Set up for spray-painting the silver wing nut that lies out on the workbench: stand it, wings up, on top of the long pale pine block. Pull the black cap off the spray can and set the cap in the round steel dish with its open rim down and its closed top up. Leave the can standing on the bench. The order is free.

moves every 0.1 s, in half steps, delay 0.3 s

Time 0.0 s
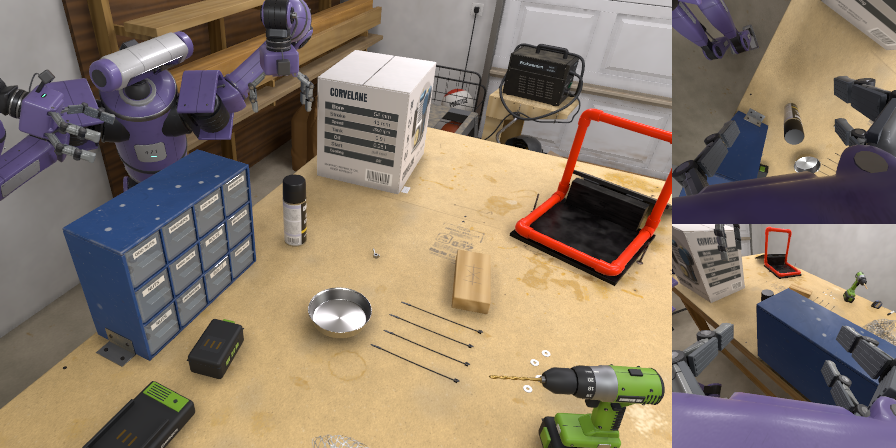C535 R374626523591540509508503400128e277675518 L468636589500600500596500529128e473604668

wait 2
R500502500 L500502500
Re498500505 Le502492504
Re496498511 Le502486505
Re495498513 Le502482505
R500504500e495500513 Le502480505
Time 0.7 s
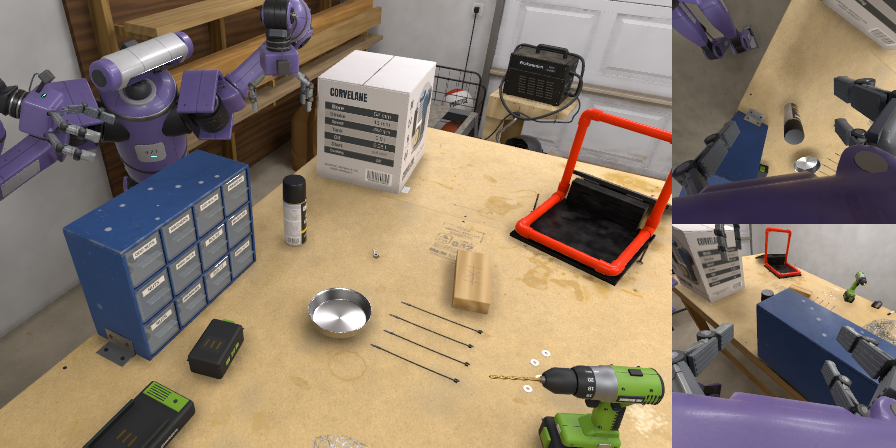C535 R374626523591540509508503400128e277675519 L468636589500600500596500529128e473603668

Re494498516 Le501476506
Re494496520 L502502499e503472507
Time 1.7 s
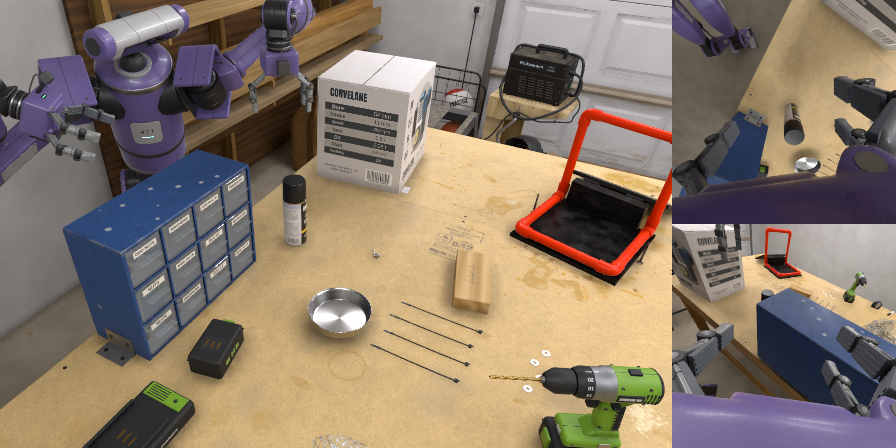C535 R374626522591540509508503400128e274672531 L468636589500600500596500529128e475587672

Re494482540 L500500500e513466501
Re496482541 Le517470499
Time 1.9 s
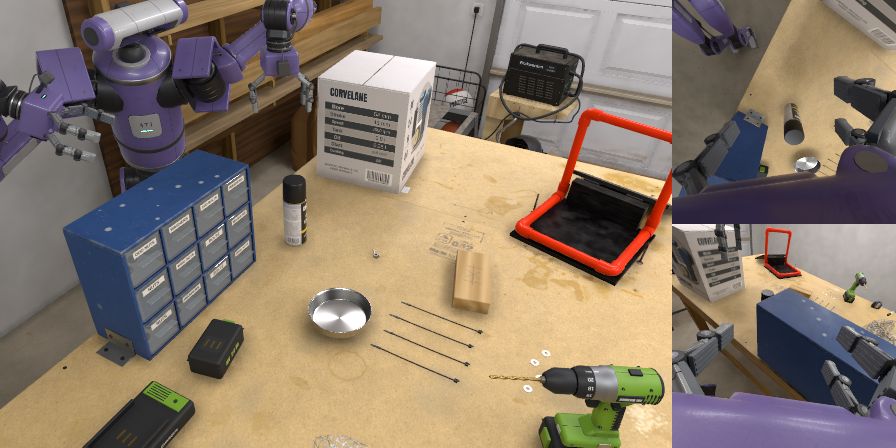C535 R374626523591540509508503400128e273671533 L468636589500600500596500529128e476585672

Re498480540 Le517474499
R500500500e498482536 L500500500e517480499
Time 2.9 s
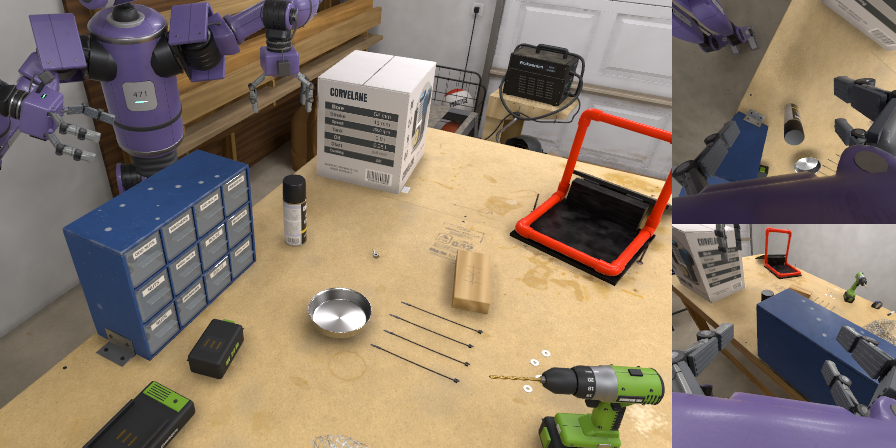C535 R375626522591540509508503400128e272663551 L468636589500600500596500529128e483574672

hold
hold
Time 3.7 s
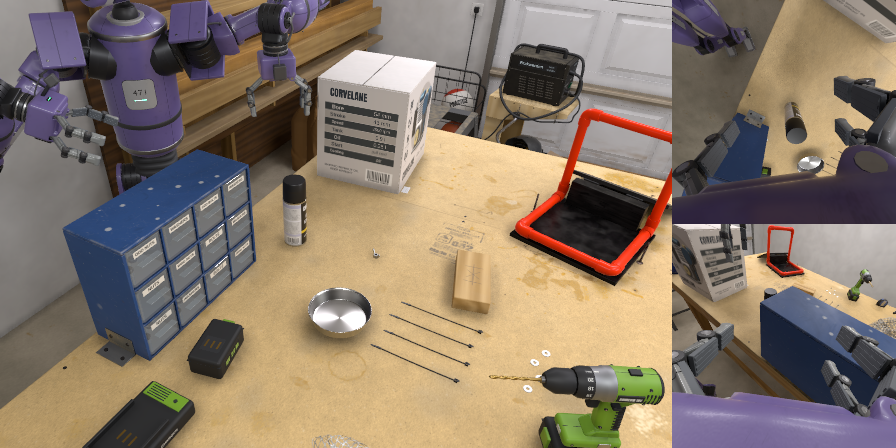C535 R376630526591541511509506401126e272665553 L467639585504600502597496523128e487578664

R531562550507494501500 L494532450508532483500
R531562550507494501500e515540535 L498530455508532483500e500532430
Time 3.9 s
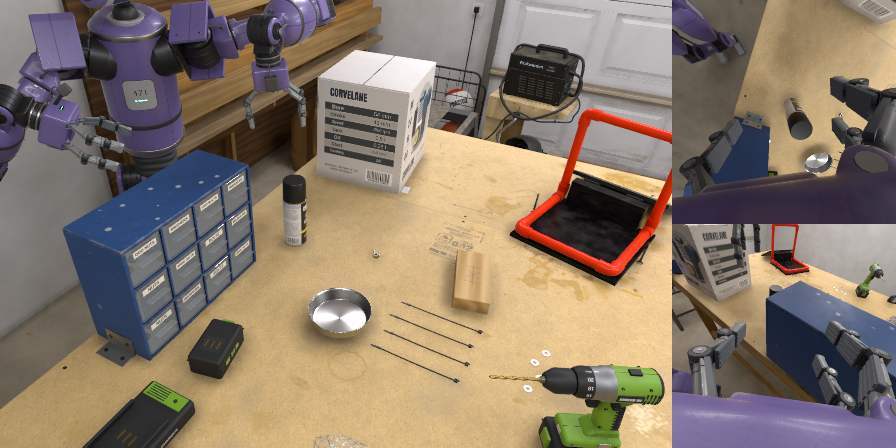C535 R380637530590542514511509401096e273669555 L466643577511599504599489511115e492586652

R529564551508494503500e516540537 L500528461506532484500
R529562551508494503500 L500524465506532484500
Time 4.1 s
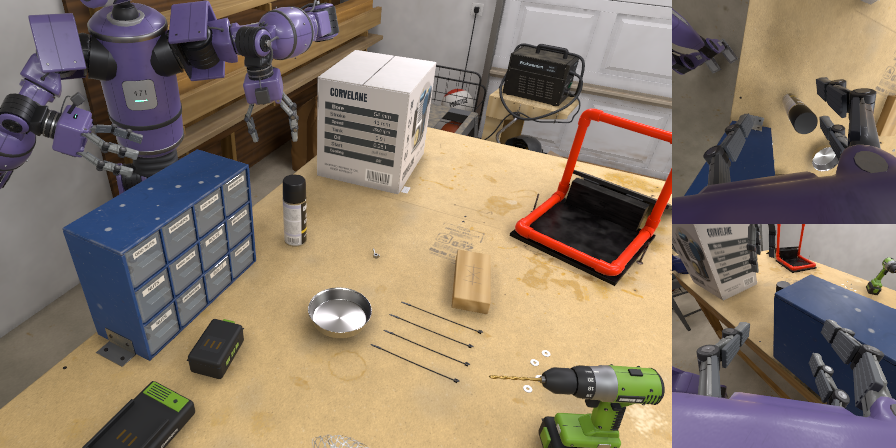C535 R384643535589542517513512402096e274672558 L464648571518598506598482499096e494593641

R529562551507496501500 L503522472508530483500e495514459
R529562551507496501500 L505520476506530484500e493500468
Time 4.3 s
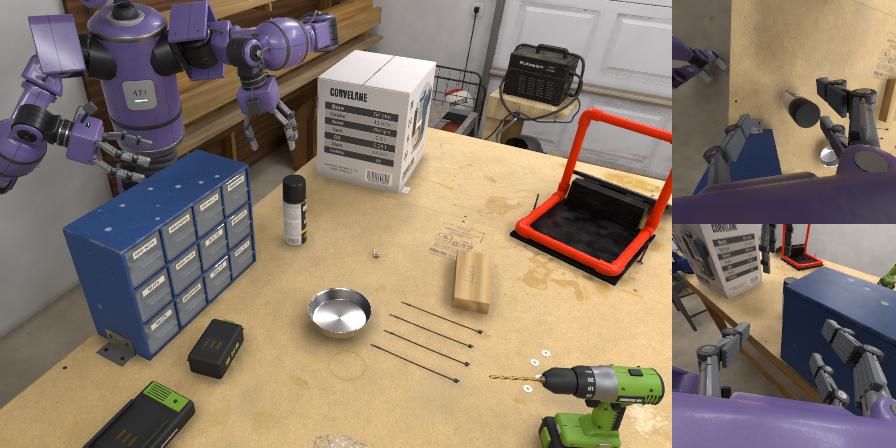C535 R387650541588542520515515402096e276677562 L464651565525597507596476487096e494597633

R530560553507496501500 L506516480506532484500e494500476
R532558554504498500500 L509514485508532483500e496504482
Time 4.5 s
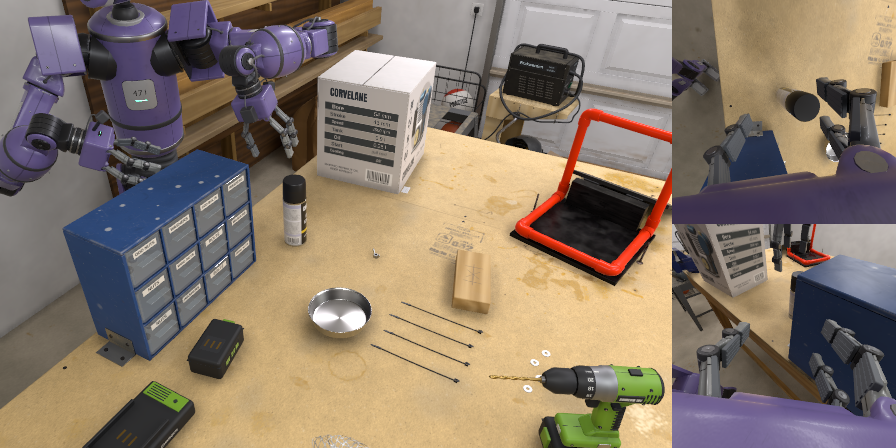C535 R390658546588542523517518403096e277681566 L464654561531595506592471474096e494600627

R534558553504500500500 L509514490509532485500e496498486
R538556551504502500500 L507512490509532485500e498488490
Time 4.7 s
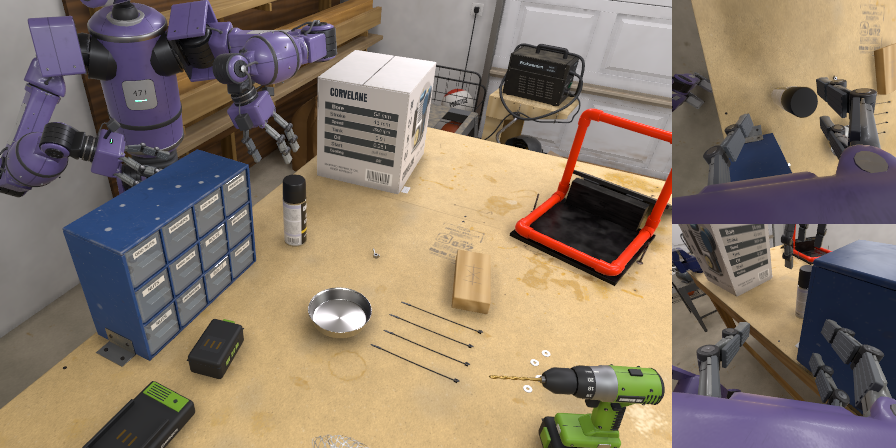C535 R394665552587542526519521404096e278684571 L465656559538593505587467463096e493600623

R541554550502506499500 L508508492509532485500
R547552547499508498500 L508508494510532487500
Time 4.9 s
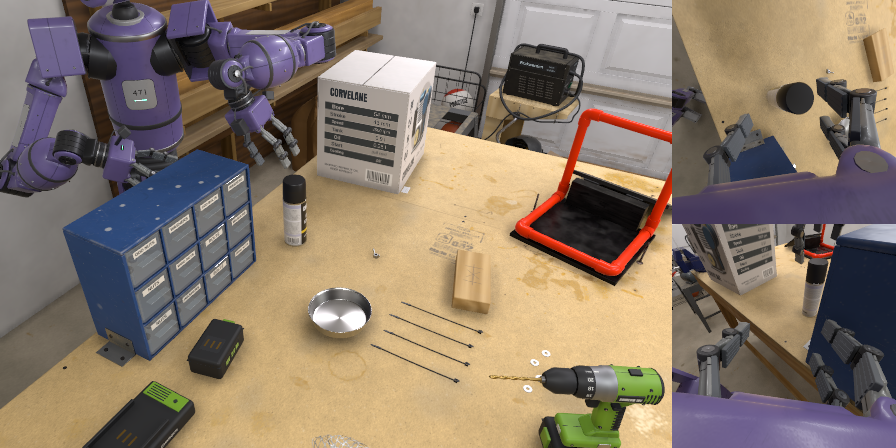C535 R397671558587541528519523405096e280688576 L466658557544590503579463452096e492600621

R555546541497512497500 L508506499511532486500
R563544534494516496500 L509506500511530486500
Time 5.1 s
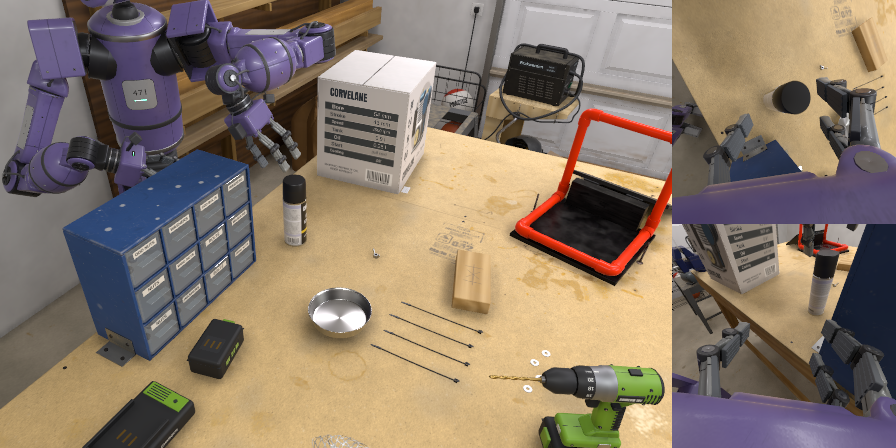C535 R402677563587541528519524405096e282691581 L467659556549587500570461441096e492599619

R570538524490518493500 L507504501511530486500
R575534513490520491500 L507502501514530487500
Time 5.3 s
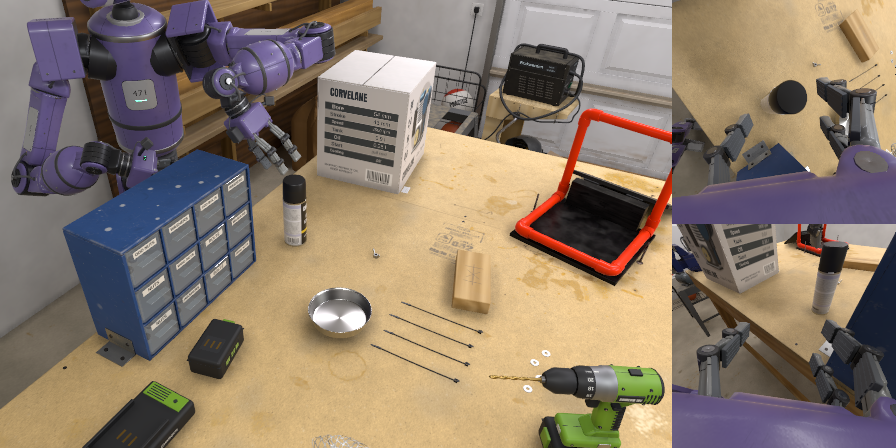C535 R407683568588540525516524404096e284695587 L467660555553585497560460431096e492599619

R580528498489522490500 L505502502516530486500
R581524486487524486500 L504502500516530486500
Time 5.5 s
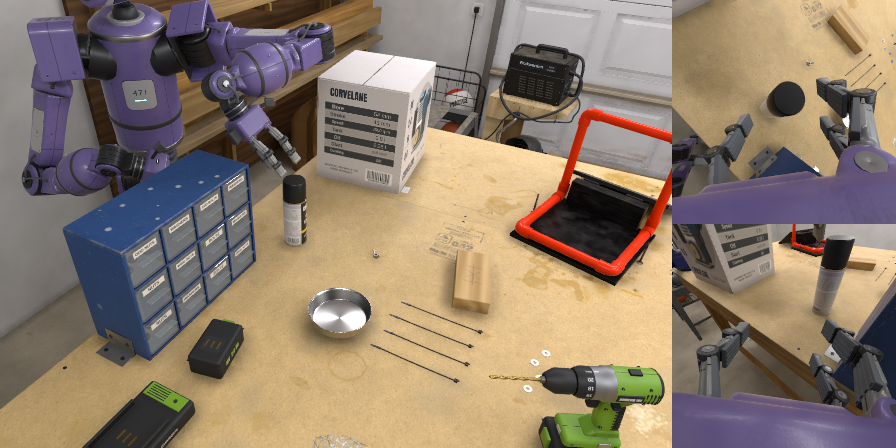C535 R414688572590539519511522403096e288698593 L468661555557582494550460423096e492600618

R582520477486522484500 L504502500517530488500
R579518470486522484500 L503502501518530490500
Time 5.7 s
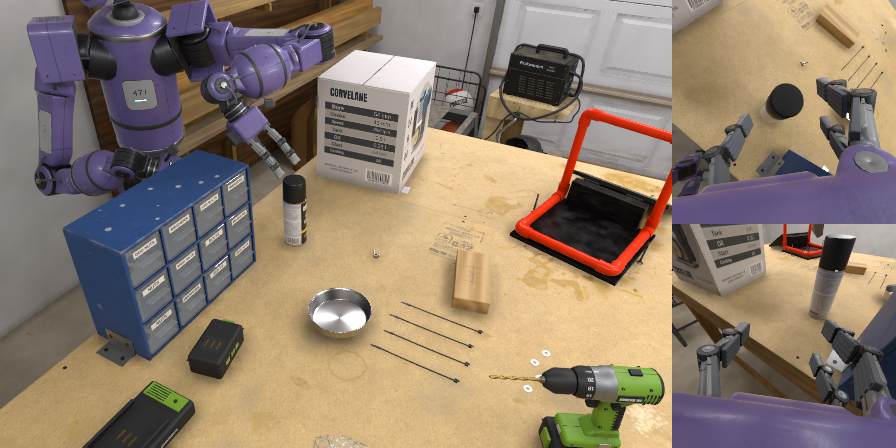C535 R422692574592537511505518402096e294701600 L469661555560579492538462416096e492600619

R575516463486522484500 L503500501518528490500
R574516459488520483500 L503500501519528489500
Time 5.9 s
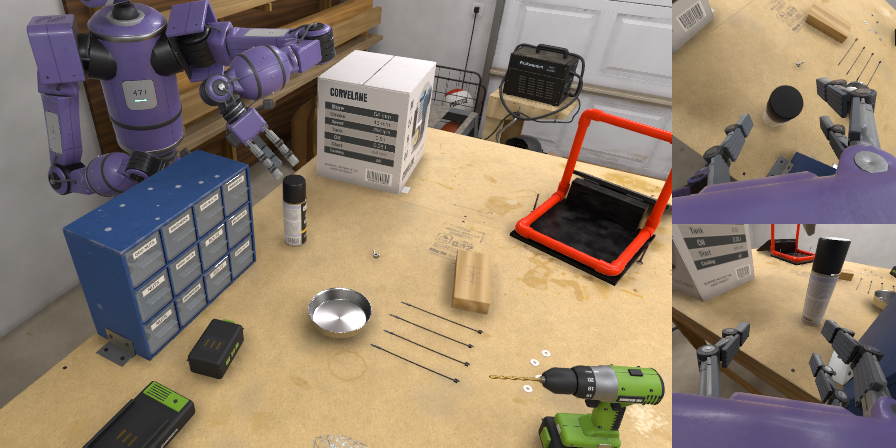C535 R431694573595532502497513401096e301703606 L470661555563577489526466410096e492600618

R571514458488518483500 L502500499520528491500
R565512458488518483500 L501500497520528491500
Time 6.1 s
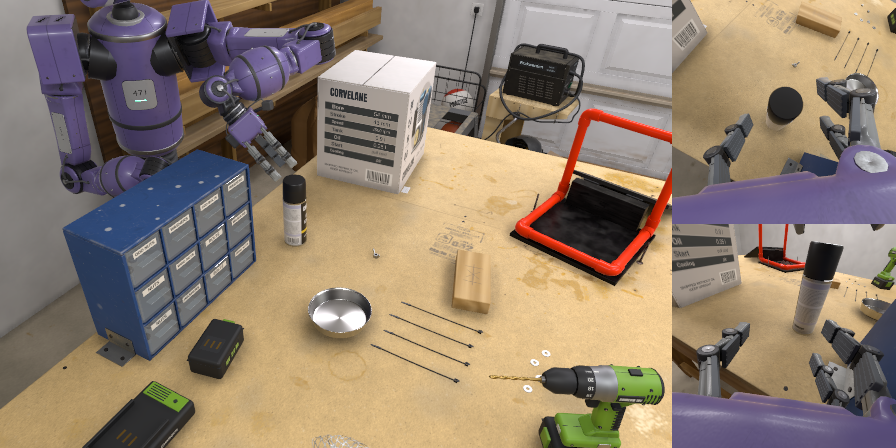C535 R440696570596526493490509401096e308704610 L470662555565575487514471405096e492600619

R551508467490514487500 L500500500520526491500
R537508475493510490500 L500500500520526491500
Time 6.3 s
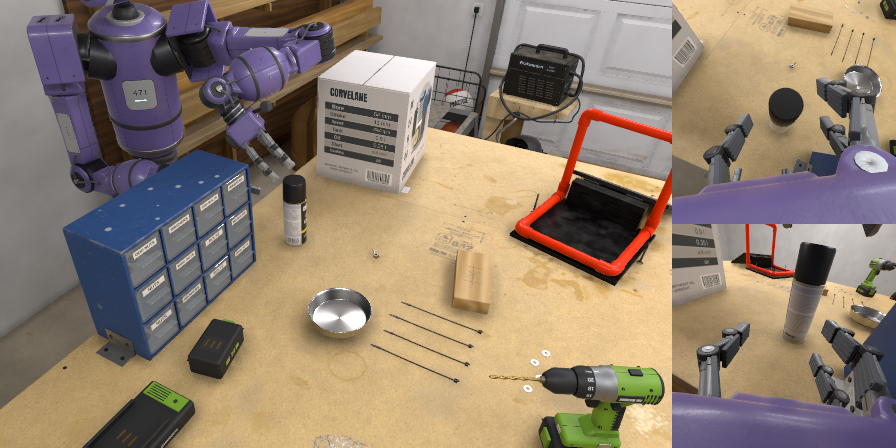C535 R448698566597519485484505401096e314704612 L470662556567573485503478402096e492599619

R519504483 L500500500516522493500
L500500500511514495500
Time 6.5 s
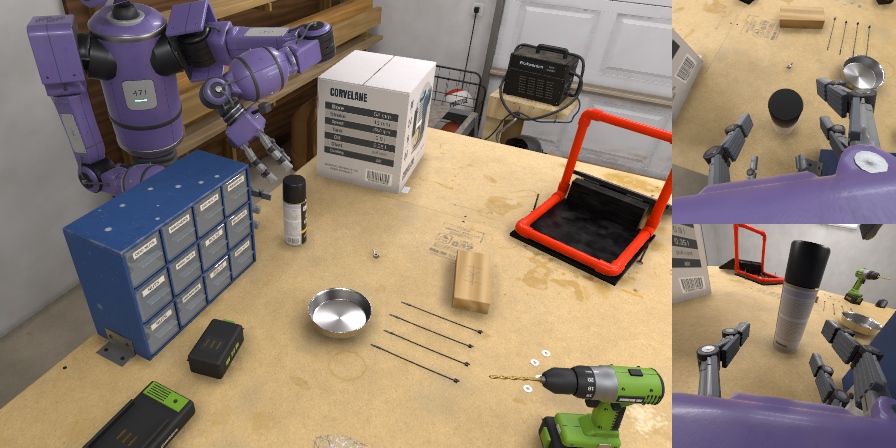C535 R456699562597512478478502402096e320704611 L470662555567572484491486401096e492599619

R499500498500502500500 L498498501505506498500
L498500501502502499500
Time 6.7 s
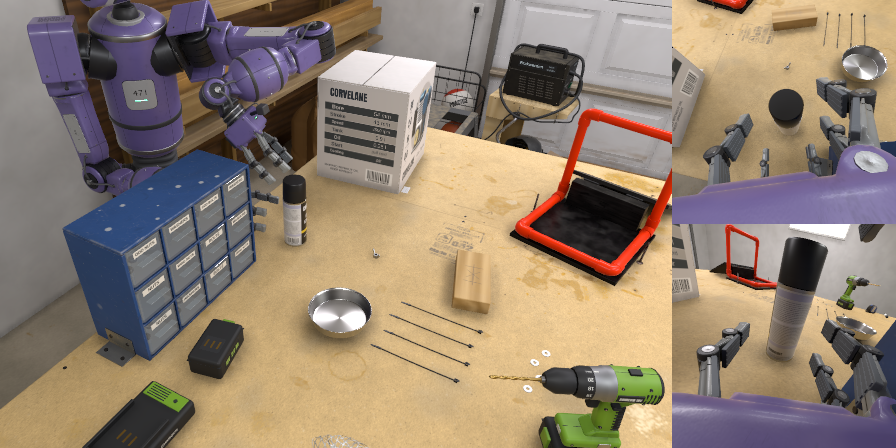C535 R460700559596507475475500403096e324703610 L470662555568571483481494402096e492599619

L500500500
hold
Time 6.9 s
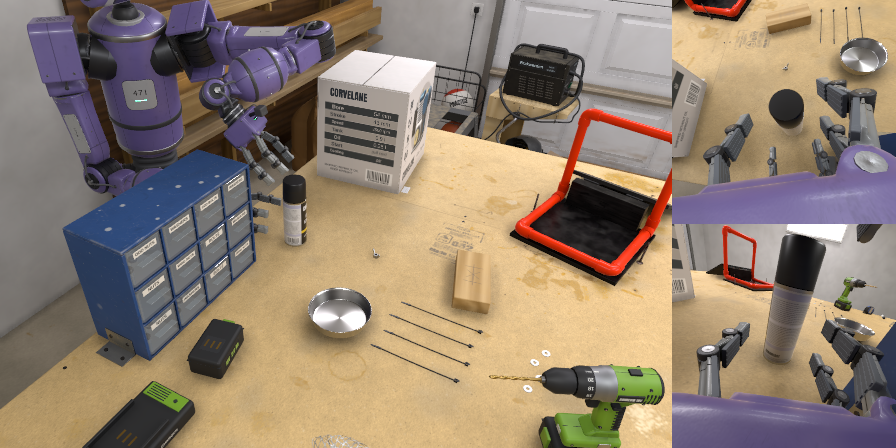C535 R461700558596507474474500403096e324703609 L470662555568571482475499403096e492598619

R504500498500500500496 L502502499500500500496
R526502491 L505520498e503500501
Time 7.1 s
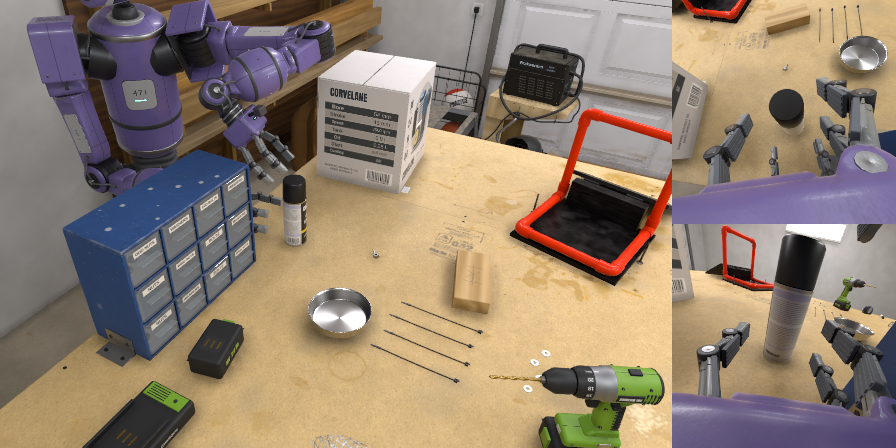C535 R461700558596507473473500404096e325703610 L470662556569570482474500403096e492598618

R552504484 L513538494
R561504480 L518544492
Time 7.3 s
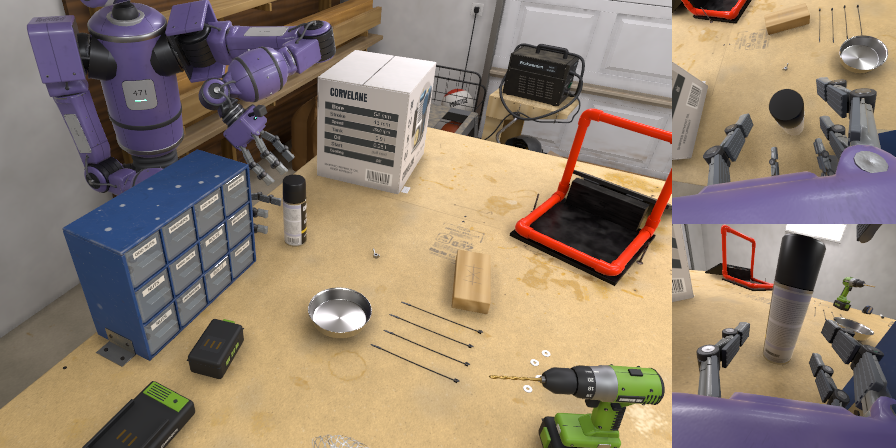C535 R461700558596507473473500404096e325703610 L470662556569570482474500403096e492598619

R556504482501500502492 L521540493499500503492
R548504485 L520530496
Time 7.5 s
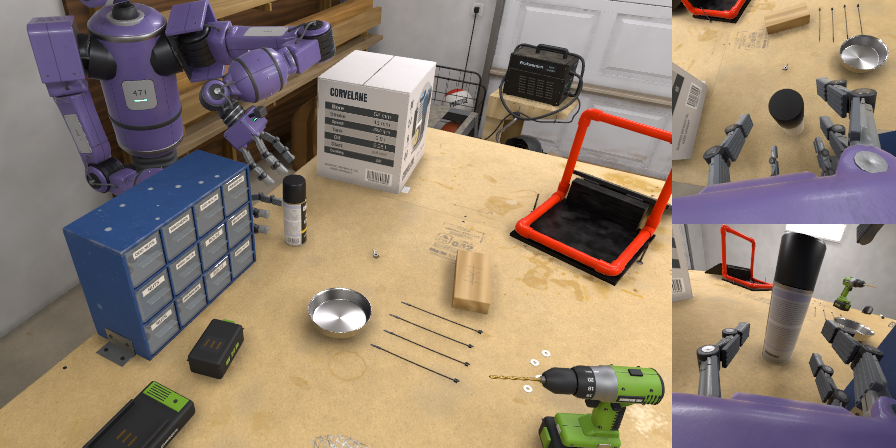C535 R464700557596506473473500404092e330702607 L471665555569570482474500403093e492599618

R539502489 L518522496
R524502494 L512514497
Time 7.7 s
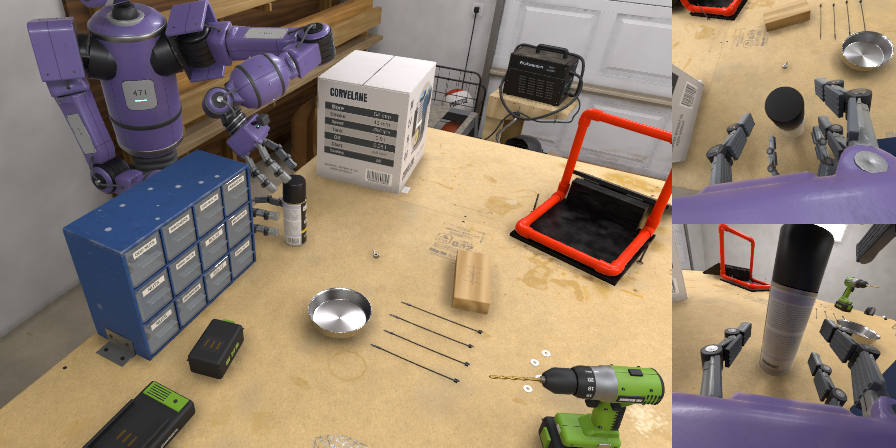C535 R470701555596506473473500404092e333701605 L473668554569570482474500403092e492601618

hold
hold
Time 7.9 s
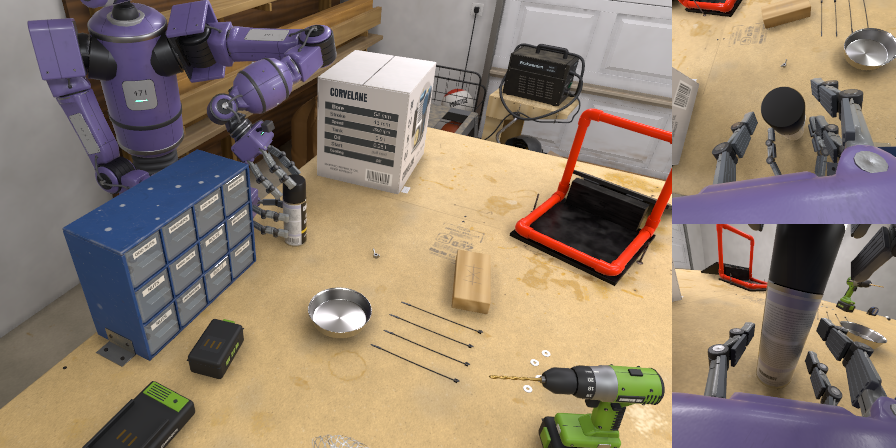C535 R475701554596507474474500404084e338699602 L475672554568571482474500403084e492602619

R498498501500500500468 L498498501500500500468
L500500500
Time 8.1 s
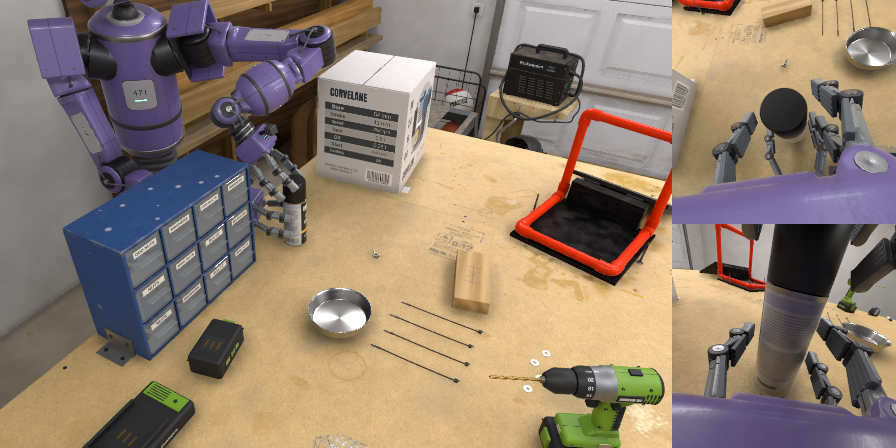C535 R478702553596507474474500404084e340697601 L476674553568571482474500403084e492602620

hold
hold
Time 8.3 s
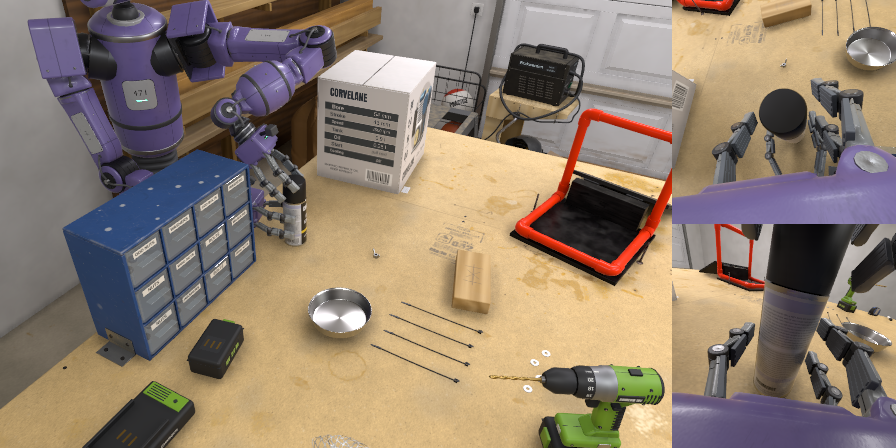C535 R478702553596507474473500404084e341697601 L477674553568571482474500403084e492602620

hold
hold
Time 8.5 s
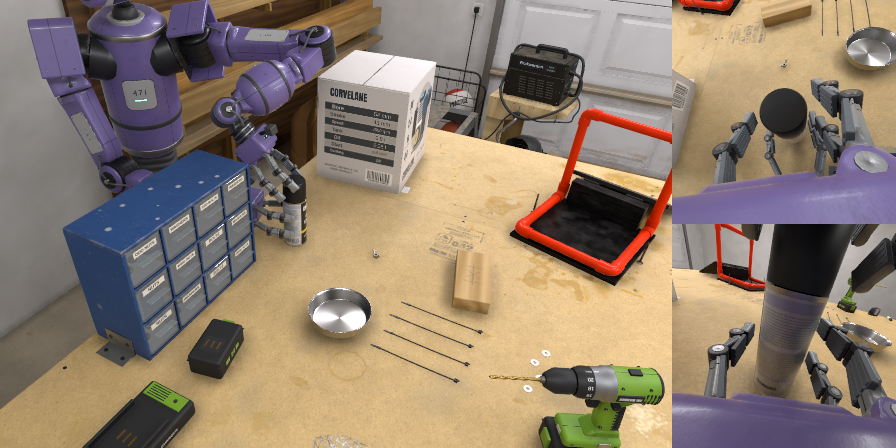C535 R478701553596507474473500404082e341697601 L476674553568571482474499403084e492602620

hold
hold
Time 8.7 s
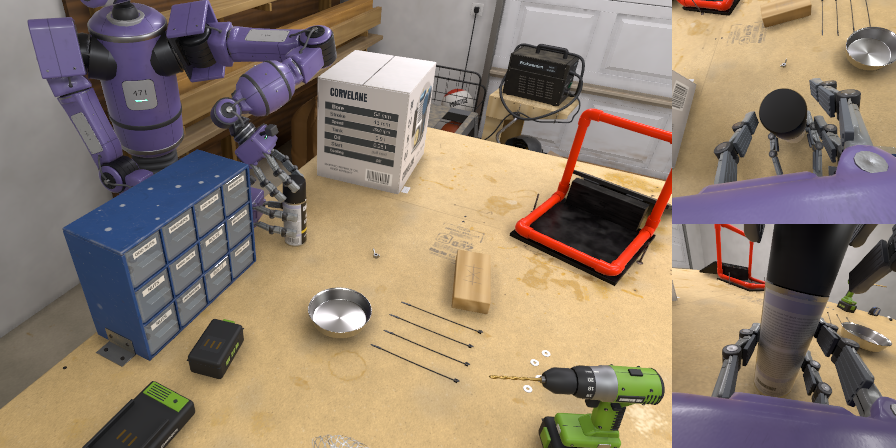C535 R478702553596507474473500404065e341697601 L477674553568571482474500403075e492602620

hold
hold
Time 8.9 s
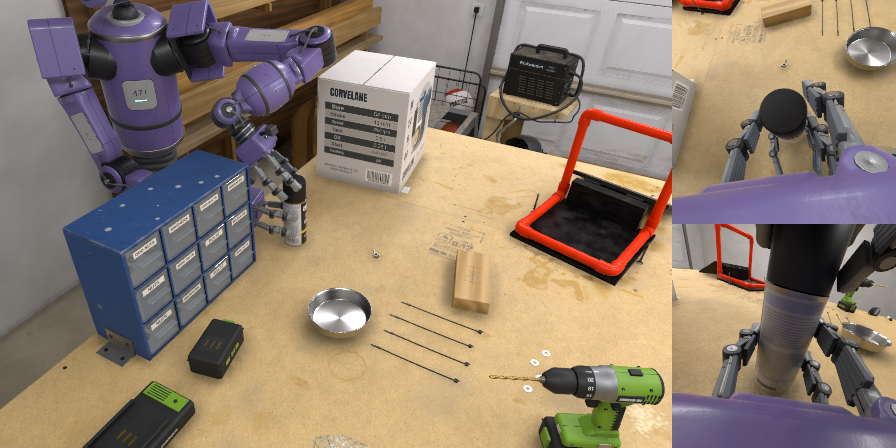C535 R478702553596507473473500404064e341697601 L477674553568571482474500403062e492602620

L500498500
R500502500 L500492500
R500504500 L500486500
L500480500
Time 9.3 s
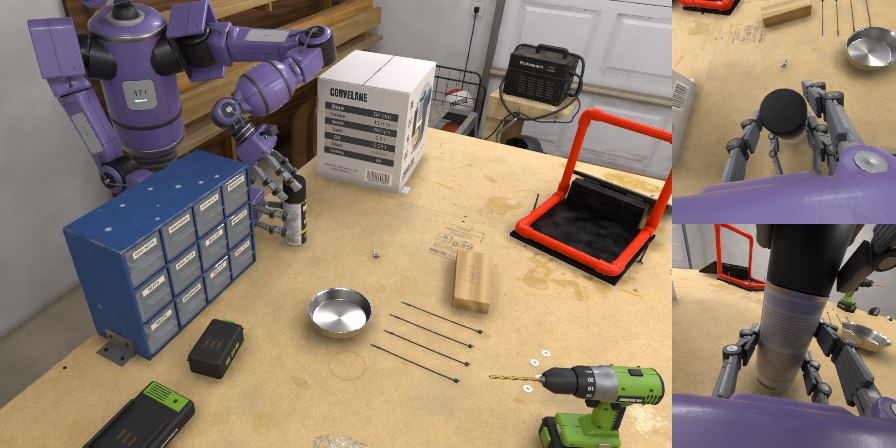C535 R478702553596507473473500404064e341697601 L477674553568571482474500403061e492602620

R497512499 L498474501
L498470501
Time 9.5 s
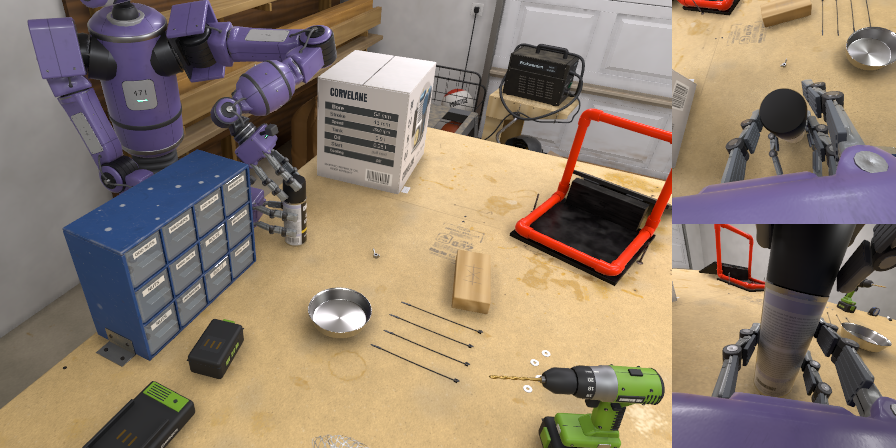C535 R478701553596507473473500404064e341697601 L477673553568571482474500403061e492602620

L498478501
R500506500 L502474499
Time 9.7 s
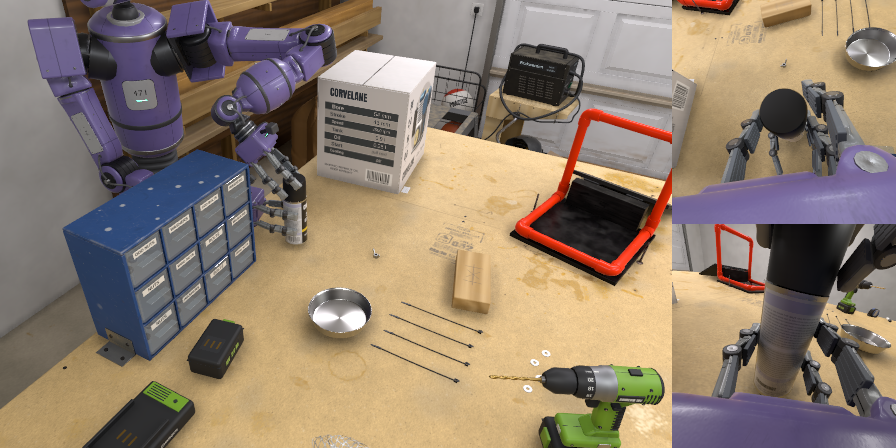C535 R478702553596507474473500404064e341697601 L477671553568571481474499403061e493602621

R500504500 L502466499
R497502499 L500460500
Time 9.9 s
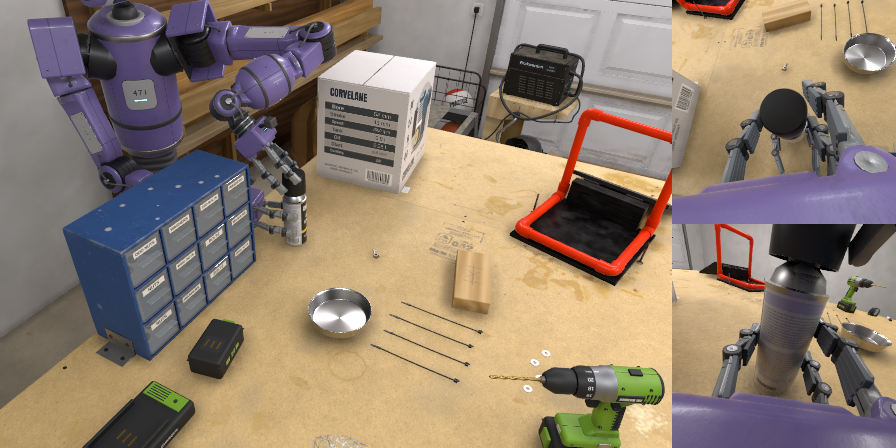C535 R478702553596507473473500404064e341697601 L476668554568571481474499403062e492600621

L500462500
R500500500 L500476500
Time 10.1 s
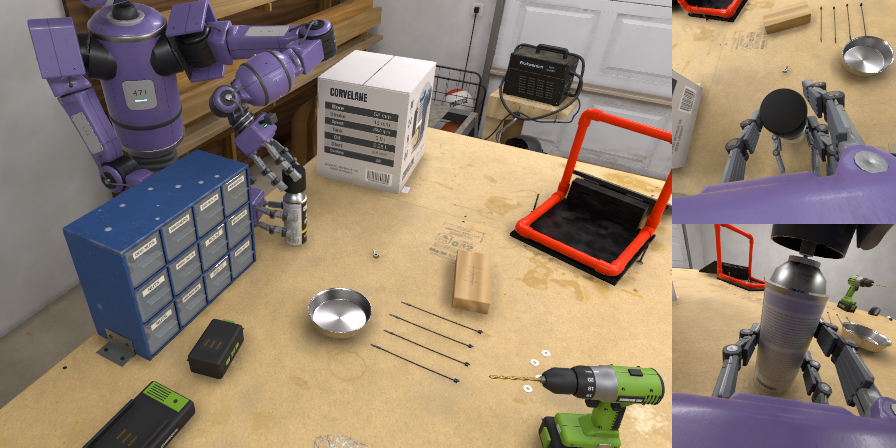C535 R478702553596507473473500404064e341697601 L477665554568571482474500403063e492599622

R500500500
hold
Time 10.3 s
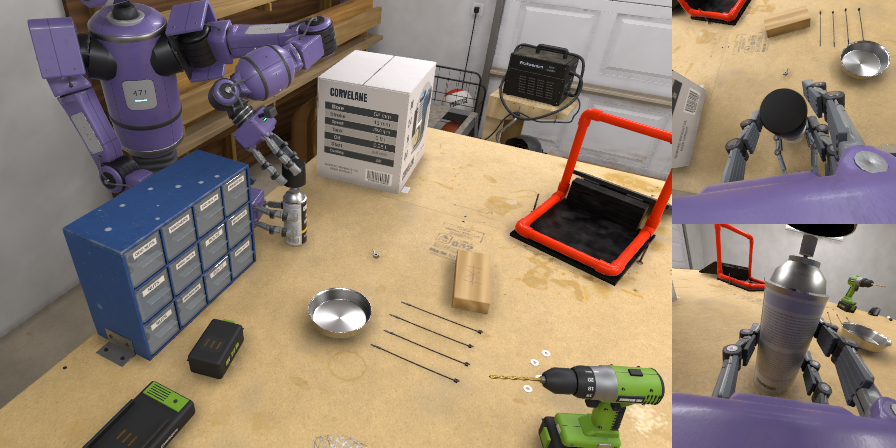C535 R478702553596507474473500404064e341697601 L476661554568571481474499403063e492597623

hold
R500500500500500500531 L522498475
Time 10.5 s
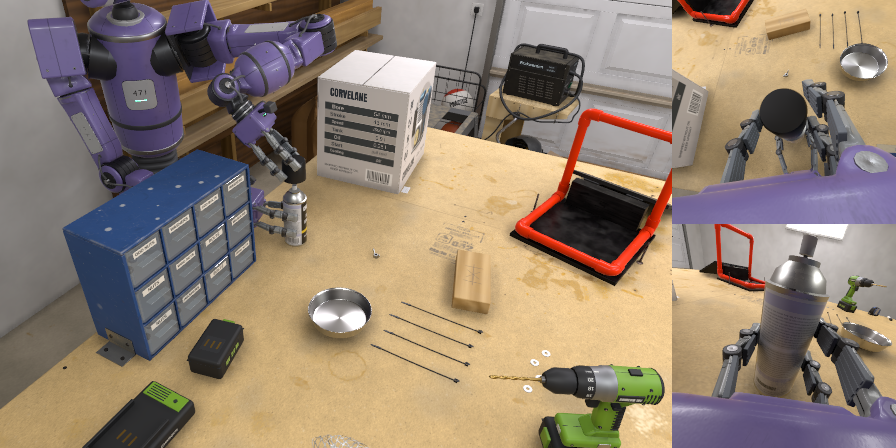C535 R478702553596508474473500404064e341697601 L476659554568571482474500403063e492595623

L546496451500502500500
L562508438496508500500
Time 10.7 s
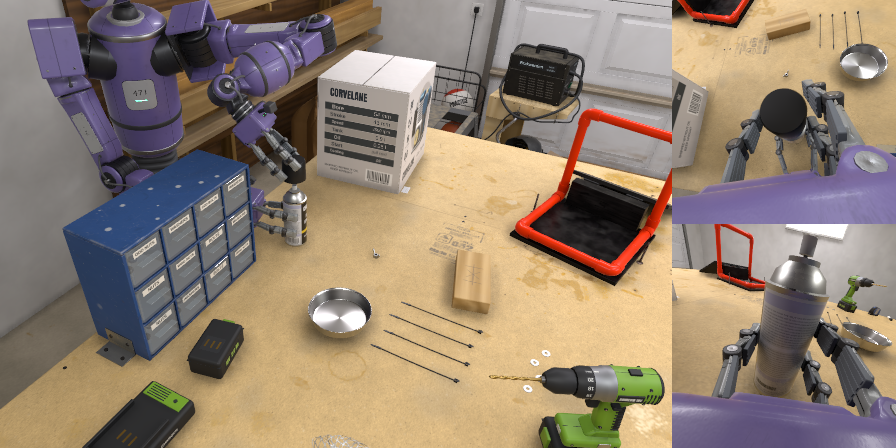C535 R478702553596507474473500404064e341697601 L477659553568571482474500403061e492595623

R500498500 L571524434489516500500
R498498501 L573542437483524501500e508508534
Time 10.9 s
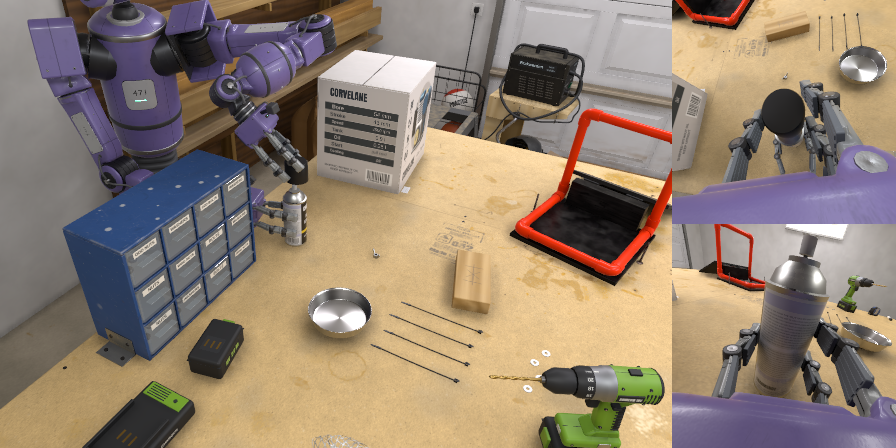C535 R478702553596508473473500404065e341697601 L480658550568571482474500403056e492595623

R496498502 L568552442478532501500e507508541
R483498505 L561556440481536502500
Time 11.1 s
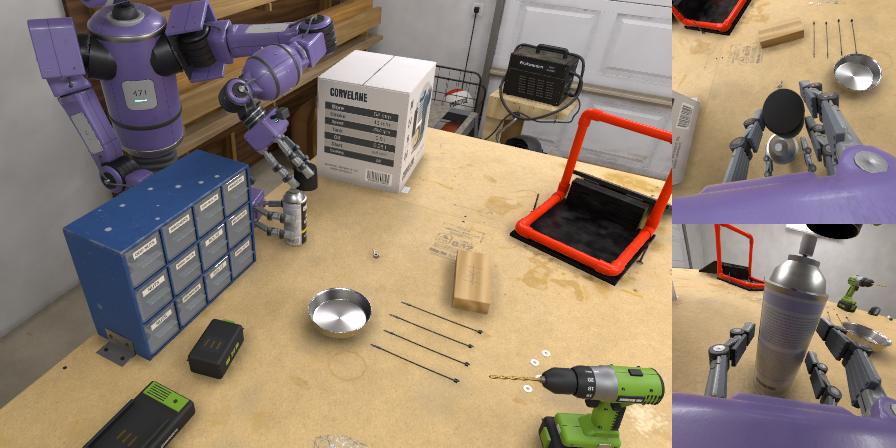C535 R478702553596508474473500404096e341697601 L489661541567571476469497405055e493597624

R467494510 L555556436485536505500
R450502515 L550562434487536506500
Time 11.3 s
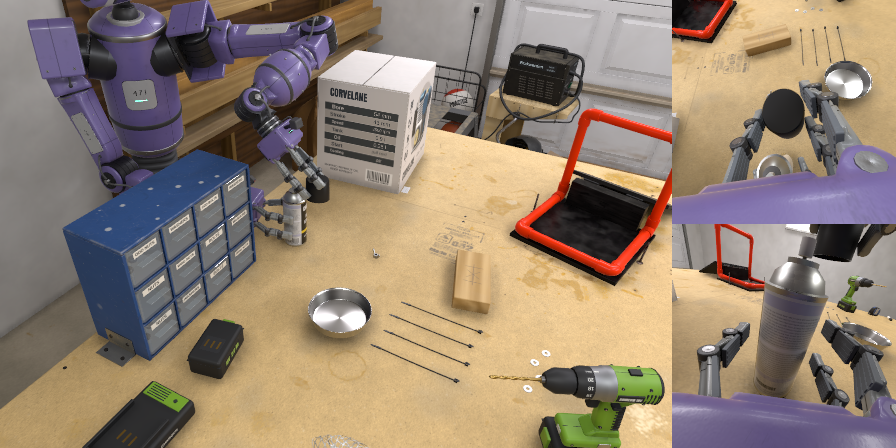C535 R478702553596508474473500404095e341698601 L495665536564569467462492408055e493597626

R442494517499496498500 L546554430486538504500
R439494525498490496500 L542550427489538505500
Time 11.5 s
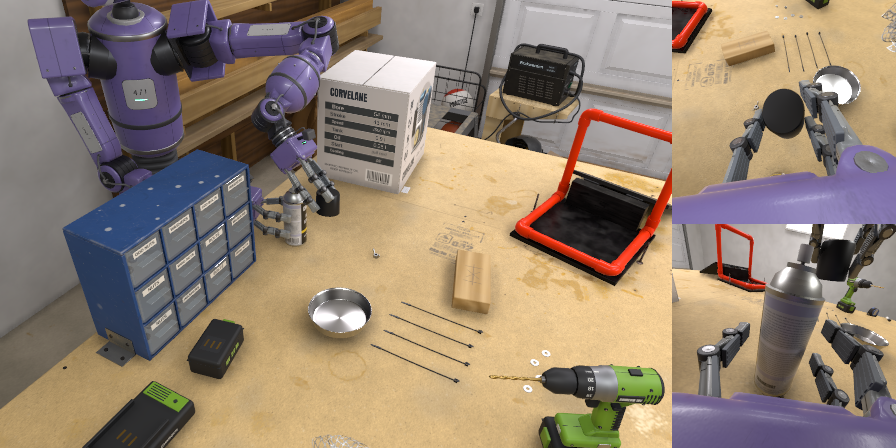C535 R476701554596508474473500404096e339698602 L501671529558567455450486414055e494598630

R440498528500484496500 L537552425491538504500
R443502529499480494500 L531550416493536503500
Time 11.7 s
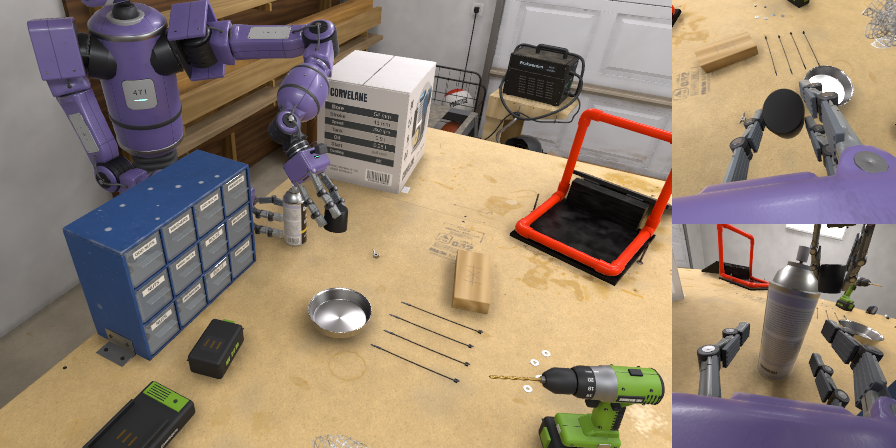C535 R470701555596508474474500404095e335700606 L507677522551566445440481422055e494601630

R446502530499478494500 L523544409496536500500
R451502528499478494500 L509532400502530495500
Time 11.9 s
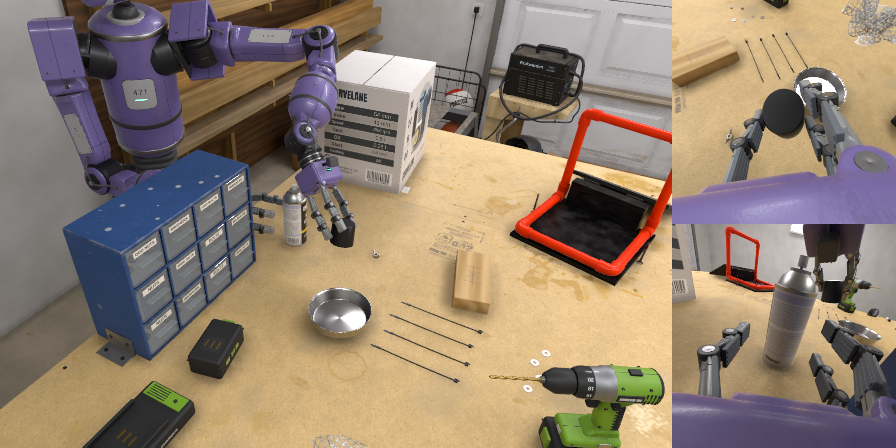C535 R463700558597507478478500403095e327701605 L511683513541565436430477432055e494605629

R459502522500482496500 L494522398509522490500e459494382
R474502511501488497500 L480506395516514482500e444484372
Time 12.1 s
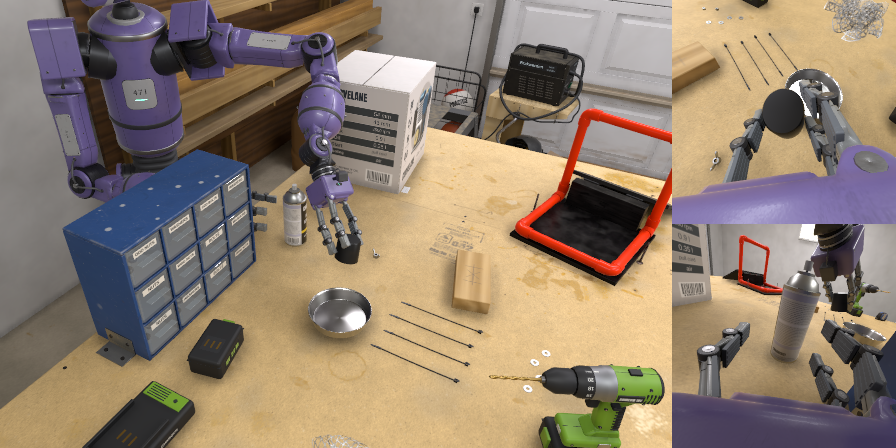C535 R457700562599504485485500401095e317701598 L514688504531564430422475442055e494609624

L473498403521506478500
L473488418518502481500
